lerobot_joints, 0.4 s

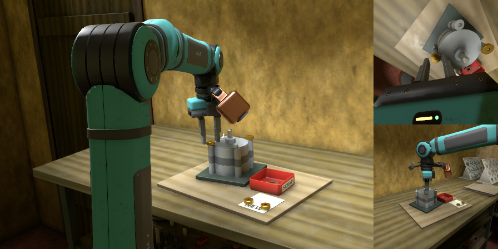R joints -16 4 98 0 77 148, 675 177 132, 0 0 -100, 74 -67 0, 31. Camera -375 -445 509, 80 54 -26, 54 -84 -7
{"j1.pos": -16.1, "j2.pos": 4.3, "j3.pos": 97.8, "j4.pos": -0.1, "j5.pos": 77.4, "j6.pos": 148.1, "grip.pos": 28}

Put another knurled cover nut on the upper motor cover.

{"j1.pos": -10.9, "j2.pos": -1.7, "j3.pos": 102.6, "j4.pos": 0.1, "j5.pos": 78.8, "j6.pos": 109.1, "grip.pos": 28}
